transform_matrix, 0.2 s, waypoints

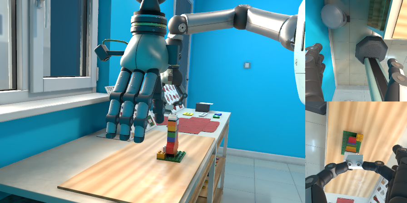R 544 -316 226, 1 0 -100, 94 34 1, 25, tips 0 -24 130, 23 78 145, 0 19 130, -23 84 143. L 395 290 279, 0 0 -100, 0 -100 0, 126, tips 0 76 145, 23 -74 147, 0 -74 147, -23 -74 147. Base. Camera 214 725 373, 36 -93 -12, -93 -36 5
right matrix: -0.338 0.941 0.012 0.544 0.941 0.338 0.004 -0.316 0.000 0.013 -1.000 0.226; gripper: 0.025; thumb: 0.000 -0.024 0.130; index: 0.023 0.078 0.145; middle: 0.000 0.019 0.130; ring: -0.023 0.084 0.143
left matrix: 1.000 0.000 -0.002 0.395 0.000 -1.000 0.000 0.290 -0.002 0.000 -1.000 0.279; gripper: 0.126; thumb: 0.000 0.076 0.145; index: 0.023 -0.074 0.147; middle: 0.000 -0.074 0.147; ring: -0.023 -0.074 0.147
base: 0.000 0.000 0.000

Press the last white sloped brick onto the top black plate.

right matrix: -0.162 0.987 0.007 0.537 0.987 0.162 0.001 -0.358 0.000 0.007 -1.000 0.222; gripper: 0.010; thumb: 0.000 -0.003 0.117; middle: 0.000 -0.011 0.110; ring: -0.023 0.088 0.140
left matrix: 1.000 0.000 -0.001 0.395 0.000 -1.000 0.000 0.290 -0.001 0.000 -1.000 0.279
